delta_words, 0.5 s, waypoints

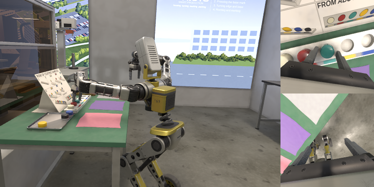R -38 256 1770, 0 100 0, 59 0 81, 110. L -485 412 1505, -19 98 8, 41 0 91, 58. Base. Camera 460, 1 22 98, 100 -5 0

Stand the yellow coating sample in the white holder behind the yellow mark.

R right 0 L left 5 up 40 near 57 ccw 7 tipright 1 B500500500
